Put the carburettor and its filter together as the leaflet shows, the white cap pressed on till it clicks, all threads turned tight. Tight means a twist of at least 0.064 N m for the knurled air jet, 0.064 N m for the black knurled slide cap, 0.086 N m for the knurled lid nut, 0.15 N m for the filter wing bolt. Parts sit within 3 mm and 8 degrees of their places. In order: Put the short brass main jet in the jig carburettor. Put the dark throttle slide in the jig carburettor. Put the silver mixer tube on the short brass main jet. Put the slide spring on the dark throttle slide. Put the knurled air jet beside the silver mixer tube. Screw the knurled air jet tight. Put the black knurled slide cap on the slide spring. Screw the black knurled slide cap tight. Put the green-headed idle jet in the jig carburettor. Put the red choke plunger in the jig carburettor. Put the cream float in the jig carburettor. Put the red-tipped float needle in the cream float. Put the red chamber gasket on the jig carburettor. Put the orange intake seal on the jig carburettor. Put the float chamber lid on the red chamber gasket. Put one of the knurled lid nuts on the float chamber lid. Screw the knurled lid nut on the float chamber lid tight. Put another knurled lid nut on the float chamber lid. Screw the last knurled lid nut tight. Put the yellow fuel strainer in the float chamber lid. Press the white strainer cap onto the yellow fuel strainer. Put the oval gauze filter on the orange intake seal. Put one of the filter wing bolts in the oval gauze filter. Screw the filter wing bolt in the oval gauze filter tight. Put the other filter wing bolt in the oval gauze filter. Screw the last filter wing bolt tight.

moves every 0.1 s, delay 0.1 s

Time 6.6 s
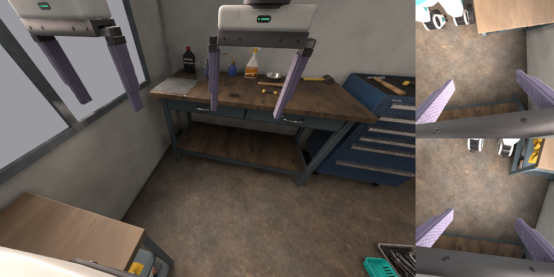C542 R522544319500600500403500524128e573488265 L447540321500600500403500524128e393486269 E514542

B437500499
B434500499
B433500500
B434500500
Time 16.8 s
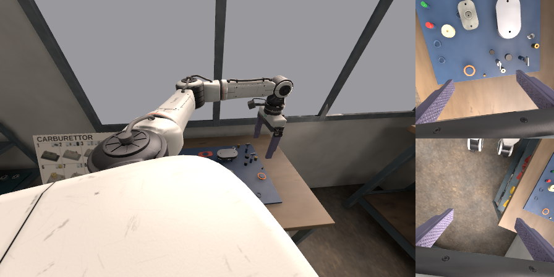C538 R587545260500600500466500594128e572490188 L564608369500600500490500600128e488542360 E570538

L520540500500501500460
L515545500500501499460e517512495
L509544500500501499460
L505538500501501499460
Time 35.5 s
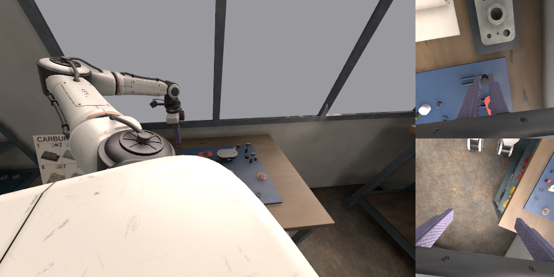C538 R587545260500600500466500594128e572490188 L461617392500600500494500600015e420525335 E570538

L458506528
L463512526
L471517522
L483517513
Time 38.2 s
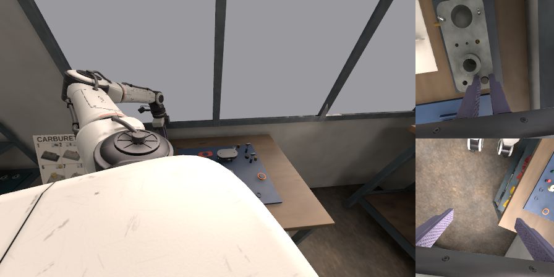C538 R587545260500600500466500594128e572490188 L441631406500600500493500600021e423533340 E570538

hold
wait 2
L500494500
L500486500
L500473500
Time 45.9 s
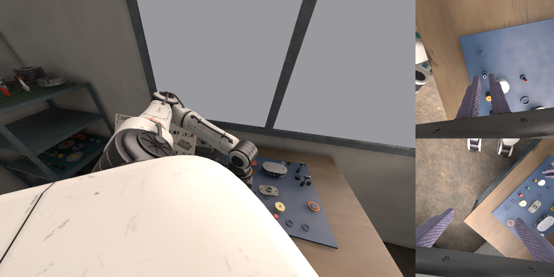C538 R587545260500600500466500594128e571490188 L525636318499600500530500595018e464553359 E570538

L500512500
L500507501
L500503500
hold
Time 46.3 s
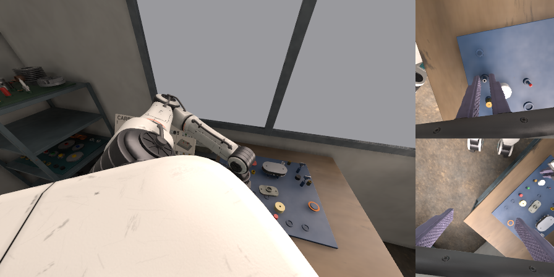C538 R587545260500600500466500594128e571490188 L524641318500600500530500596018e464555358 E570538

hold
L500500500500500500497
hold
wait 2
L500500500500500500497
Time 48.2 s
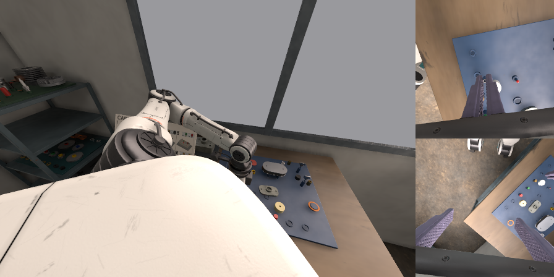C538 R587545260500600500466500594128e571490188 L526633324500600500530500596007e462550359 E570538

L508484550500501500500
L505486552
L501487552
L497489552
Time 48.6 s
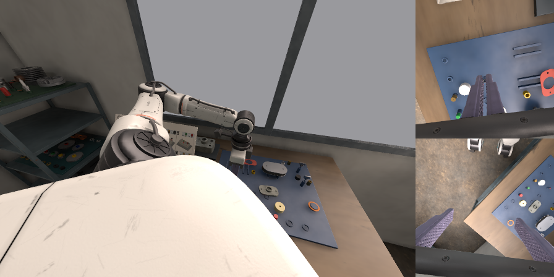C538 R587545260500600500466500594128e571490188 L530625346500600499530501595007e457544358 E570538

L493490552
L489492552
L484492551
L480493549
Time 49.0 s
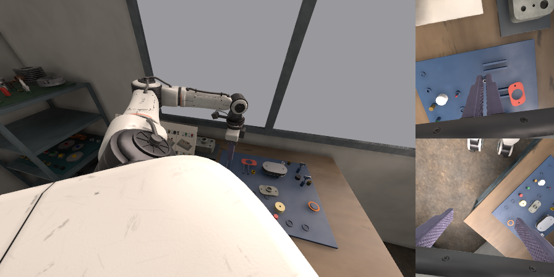C538 R587545260500600500466500594128e571490188 L527621369500600499530501595007e454541357 E570538

L476494547501501500500
L472495545
L468496543
L465497540
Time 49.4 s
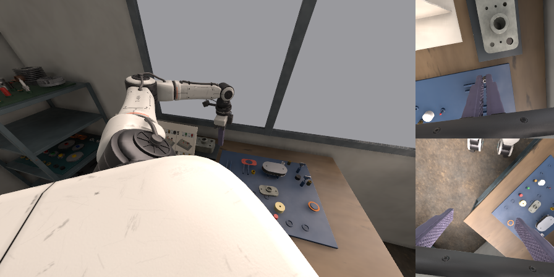C538 R587545260500600500466500594128e571490188 L517618390500600499531501595007e451539356 E570538

L462498537
L460500535
L462503531
L466505526
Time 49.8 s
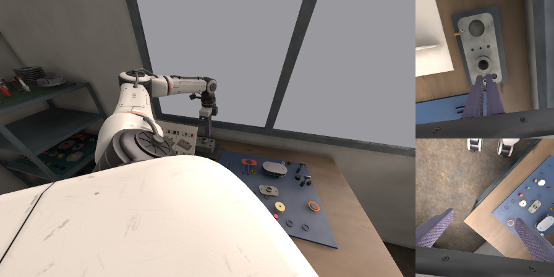C538 R587545260500600500466500594128e572490188 L500617407500600499531501595007e448536355 E570538

L477508516
L489510507
L497507502
hold
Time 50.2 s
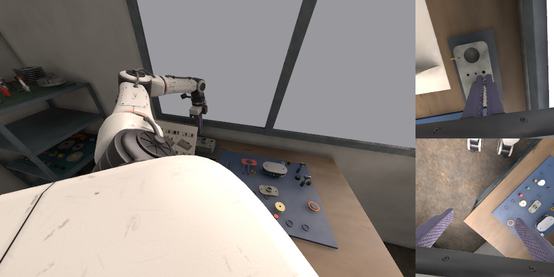C538 R587545260500600500466500594128e572490188 L489620415500600500531500595007e447536355 E570538

hold
hold
hold
L500505499
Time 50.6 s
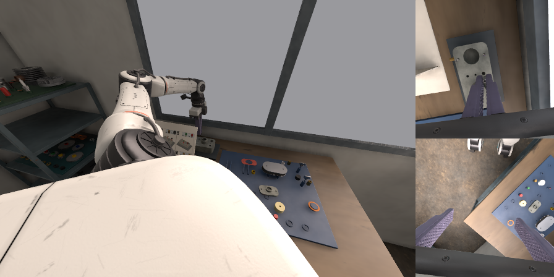C538 R587545260500600500466500594128e571490188 L489621415500600500531500595007e447536355 E570538

L499509499
L498511499
L499511499
L500507500
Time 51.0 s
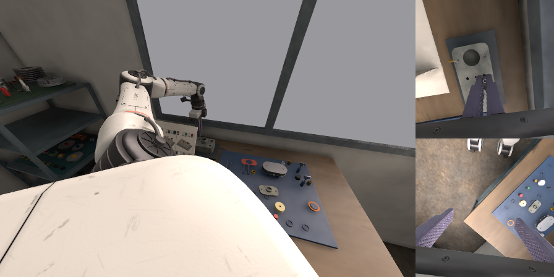C538 R587545260500600500466500594128e571490188 L489625415500600500531500595007e448536355 E570538

L500502500
hold
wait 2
L500502500
L499505500
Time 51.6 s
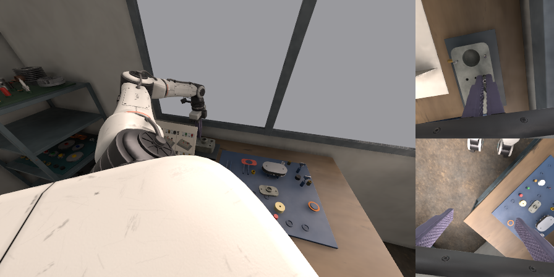C538 R587545260500600500466500594128e571490188 L489626415500600500531500595007e448537355 E570538

L499506500
L500505500
L501505500
L500507500
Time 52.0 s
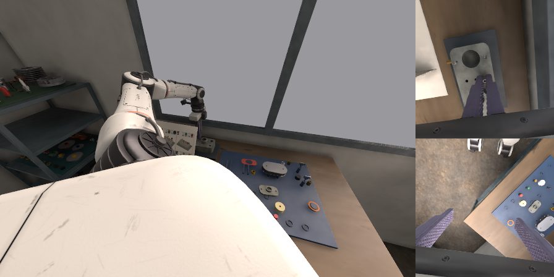C538 R587545260500600500466500594128e571490188 L489628415500600500531500595007e448537356 E570538

L500507500
L500505500
hold
hold
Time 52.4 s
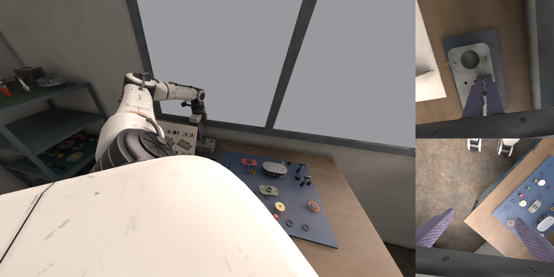C538 R587545260500600500466500594128e571490188 L489631415500600500531500595007e449538356 E570538

hold
L500500500500500500507
hold
hold
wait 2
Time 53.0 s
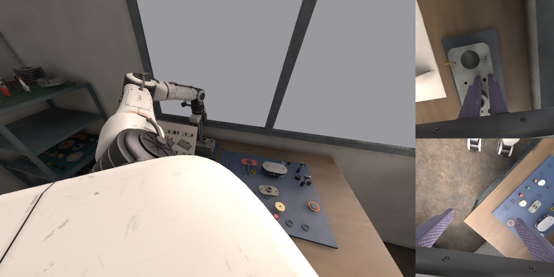C538 R587545260500600500466500594128e571490188 L489631415500600500531500595014e449538356 E570538

hold
L500495500
L501488500
L506479498
L513473495
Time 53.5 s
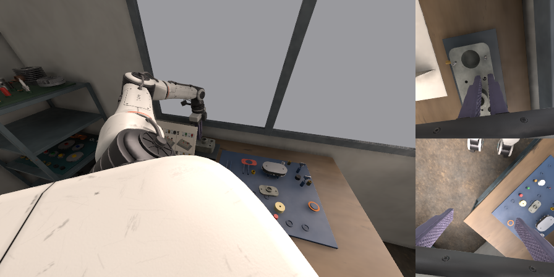C538 R587545260500600500466500594128e571490188 L489628415500600500531500595014e448537356 E570538

L523471492
L531472490
L538477488
L541484486
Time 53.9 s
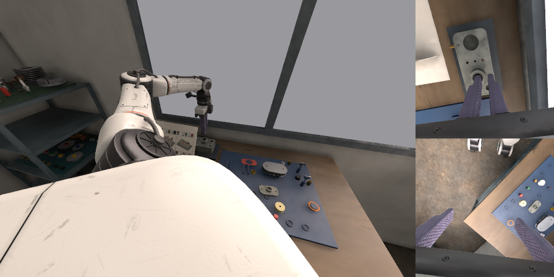C538 R587545260500600500466500594128e572490188 L498616411500600500531500595014e449537356 E570538

L543494486
L542503487
L533514489e521512506
L521522493
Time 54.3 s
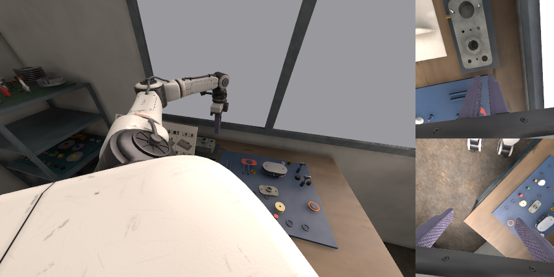C538 R587545260500600500466500594128e571490188 L517612405500600500531500595014e458544359 E570538

L510520497
L503514499
L500507500
hold
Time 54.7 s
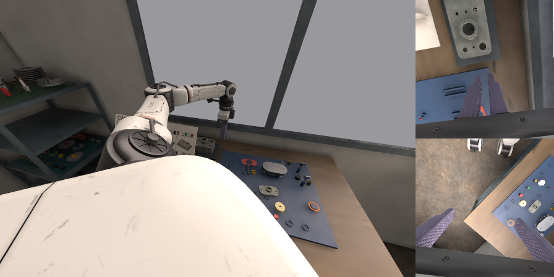C538 R587545260500600500466500594128e572490188 L523620403500600500531500595014e462547359 E570538

hold
hold
B500500496
B500500484
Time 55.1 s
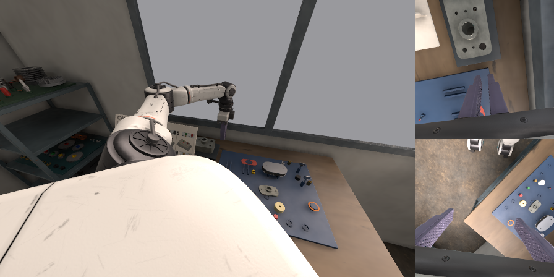C538 R587545260500600500466500594128e572490188 L523621403500600500531500595014e462547359 E570538

B500500467
R501500499 L502499499500501500500 B500500452
R501500498 L503499499 B500500442
L502500499 B500500437
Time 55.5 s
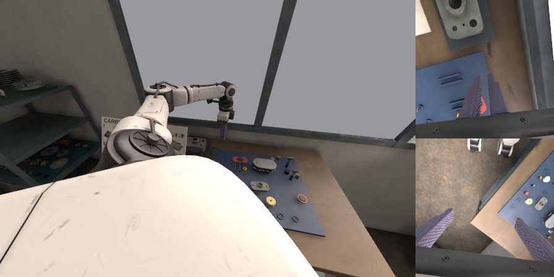C538 R587545260500600500466500594128e572490187 L523621403500600500532500595014e462547359 E570538

B500500436
R500500500 L500500500 B500500439
B500500448
B500500462
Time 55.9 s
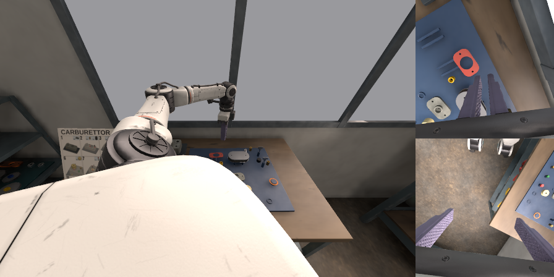C538 R587545260500600500466500594128e572490187 L523621403500600500532500595014e463547359 E570538

R499500501 L498500501 B500500478
hold
R499500502 L498500501
L499500500
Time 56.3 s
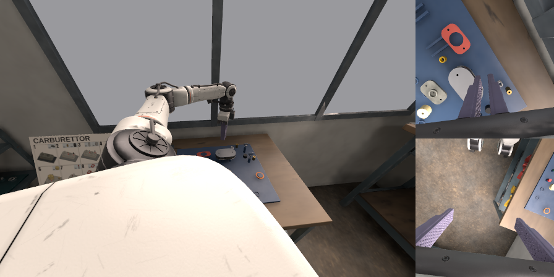C538 R587545260500600500466500594128e572490187 L523621403500600500532500595014e462547359 E570538

hold
hold
hold
hold
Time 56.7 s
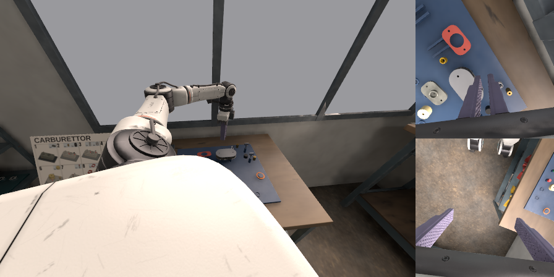C538 R587545260500600500466500594128e572490188 L523621403500600500532500595014e462547359 E570538

L506500502500499500500
L513501504500498500511
L524507507500497500500
L532515510500497500500
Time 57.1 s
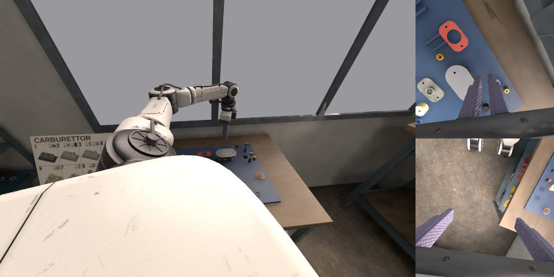C538 R587545260500600500466500594128e572490188 L527621404500600500530500595015e465548360 E570538

L531525510500497500500
L524530508501496500500
L513525505
L504517502
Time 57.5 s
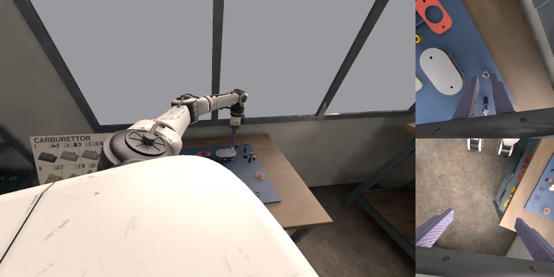C538 R587545260500600500466500594128e571490188 L539632408500600499525501597025e482556359 E570538

L501509501
hold
hold
hold
L499505500
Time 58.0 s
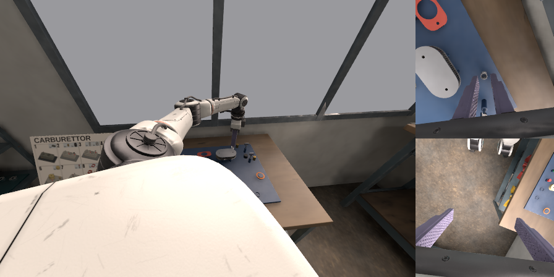C538 R587545260500600500466500594128e572490188 L539635408500600500525500597025e484558358 E570538

L499511499
L500514499
L501514499
L501512499
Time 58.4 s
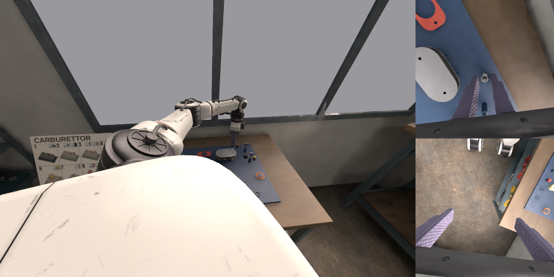C538 R587545260500600500466500594128e572490188 L539639408500600500525500597025e485560358 E570538

L500508500
hold
L500501500
L500500500500500500497
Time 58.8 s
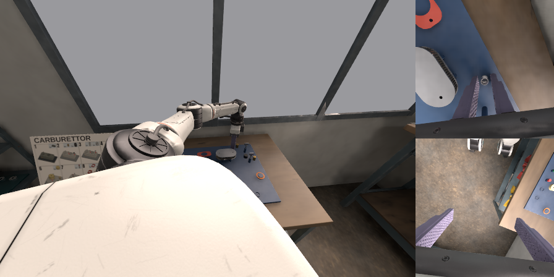C538 R587545260500600500466500594128e572490188 L539643408500600500525500597025e486561357 E570538

hold
hold
hold
hold
L500500500500500500497
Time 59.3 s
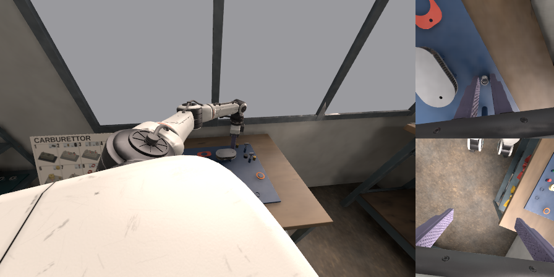C538 R587545260500600500466500594128e572490188 L539643408500600500525500597022e486561357 E570538

hold
L500500500500500500497
hold
L500500500500500500497
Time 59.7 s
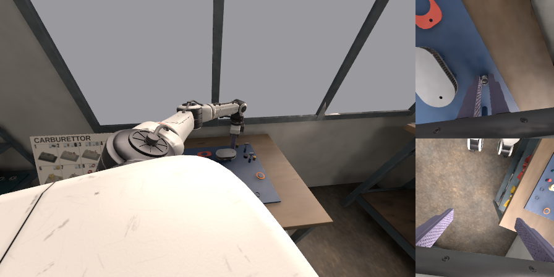C538 R587545260500600500466500594128e572490188 L539643408500600500525500597015e486561357 E570538

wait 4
L499494500
L496486500
L485478500500498500500
L473474499500497500500
